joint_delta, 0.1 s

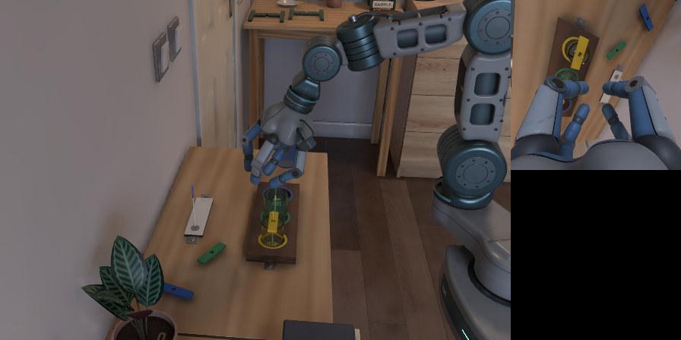R joints 72 -59 -4 117 -6 44 24, 504 -218 148, 39 -1 -92, 78 -52 34, 39, tips 0 -29 157, 29 0 157, 0 29 157, -29 0 157. Torso joints 513. Base. Camera 571 705 714, -5 -85 -52, -100 5 0

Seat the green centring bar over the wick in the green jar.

R473546579437419514705499t500500500i500500500m500500500r499500500 B500500500
